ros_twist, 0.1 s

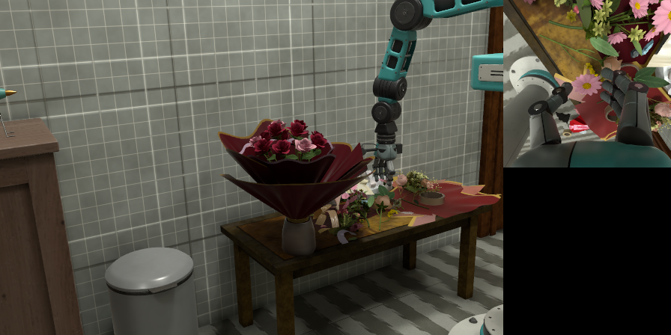R 457 156 134, 0 0 -100, 94 -34 0, 41, tips 0 -28 121, 19 26 123, 0 28 124, -19 25 123. Camera -714 1235 604, 86 -43 -25, -46 -89 -6

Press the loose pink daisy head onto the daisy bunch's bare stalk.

twist: {linear: {x: 0.130, y: 0.084, z: 0.035}, angular: {x: 0.00, y: 0.00, z: 0.00}}
gripper: {position: 0.038}
thumb: {thumb_x: 0.000, thumb_y: 0.000, thumb_z: 0.000}
index: {index_x: 0.000, index_y: 0.000, index_z: 0.000}
middle: {middle_x: 0.000, middle_y: 0.000, middle_z: 0.000}
ring: {ring_x: 0.000, ring_y: 0.000, ring_z: 0.000}
